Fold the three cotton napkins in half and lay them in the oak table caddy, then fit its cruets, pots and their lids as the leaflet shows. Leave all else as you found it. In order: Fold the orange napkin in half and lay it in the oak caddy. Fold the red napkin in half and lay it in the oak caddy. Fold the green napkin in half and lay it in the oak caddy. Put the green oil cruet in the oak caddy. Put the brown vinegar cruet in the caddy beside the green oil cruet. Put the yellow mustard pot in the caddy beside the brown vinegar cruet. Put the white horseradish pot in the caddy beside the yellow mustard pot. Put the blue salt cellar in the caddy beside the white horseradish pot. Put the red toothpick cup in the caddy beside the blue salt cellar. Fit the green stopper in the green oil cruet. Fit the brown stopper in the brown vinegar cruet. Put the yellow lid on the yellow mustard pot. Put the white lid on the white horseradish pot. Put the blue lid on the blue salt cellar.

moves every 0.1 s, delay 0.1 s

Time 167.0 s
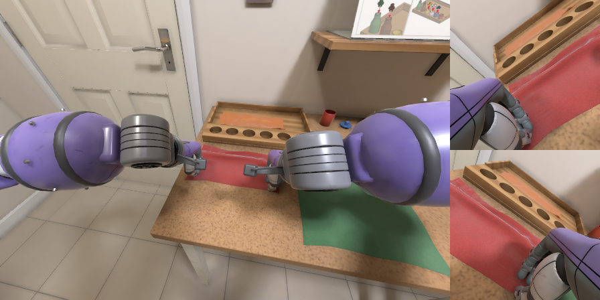C542 R533590313500600501517499599008t515536623i521559625m504559625r488557622e602525271 L482590322500600501483501401000t515457621i520444624m504443624r487442622e402547284 E508542

R500502498t503525488i499484494m500493497 Lt500501502i501501501m500502501r500504500
Rr500499500 L500501500t500500502m500503501r500506500
Rt503519491m501494498 Lt499502502i500501501m500503501r500506500
Ri500488494m501492497r500498500 Lt500497500i500504500m500504500r500506500
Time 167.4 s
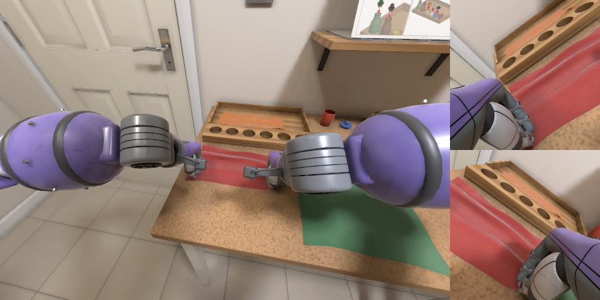C542 R533590312500600501517499599000t516547619i520553623m503558624r488555622e602525271 L482590322500600501483501401000t515459624i521445625m504444625r487447622e402547284 E508542

Rt503518491i499487494 Lt500496500m500505500r500505499
Rt503518491i499486494m501491496r500498500 Li500505500m500505500
L500502499t500496500i500505499m500505500
Rt504518491 Lt500495500i500506499m500505500
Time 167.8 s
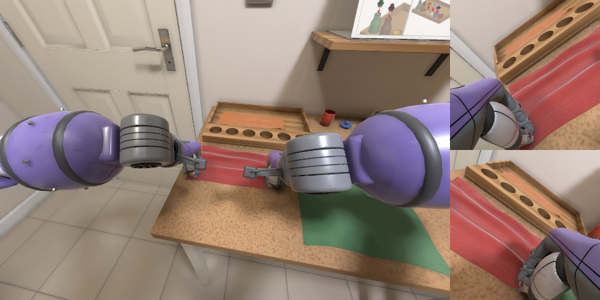C542 R533590312500600501517499599000t515548620i520554624m504557624r488553622e602525272 L482590322501600501483501401000t515458625i521448626m504449625r487453621e402547284 E508542

Ri499485494r500499500 Lt501490496i499508497m500503498
R501502500t503519491m500491497 Lt503477490i498515494m501506496
Lt504464482i497523489m501510494
Ri498485493r500499500
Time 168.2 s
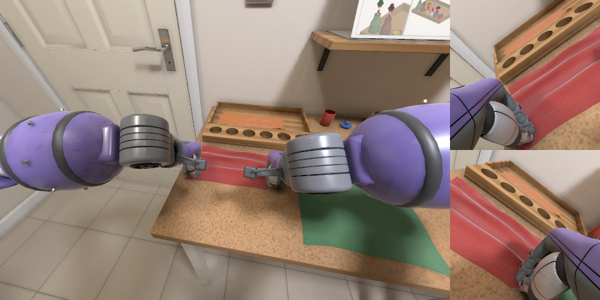C542 R533590312500600501517499599000t515548620i522554625m505557625r488552622e602525272 L482590321501600501483501401000t514455624i521449626m504452625r487453621e402547284 E508542

Rt504519490i498484493m500490496r500498500
Lt505469484
hold
Rt504520490m501490496
hold
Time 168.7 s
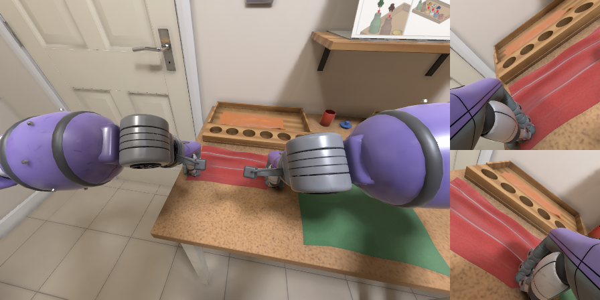C542 R533590312500600501517499599000t515549620i523553625m504556625r488550622e602525271 L482590321501600501483501401000t513452624i522449626m503452625r487453621e402547284 E508542

Ri497484493 L500501500
Rt504520489m501489495r500499500
Ri497484492 L500499500t504476488i497519491m501508496
L500496500t505471485i497521490m502510495
L500494501t505473487i497520491m502508496r500499500
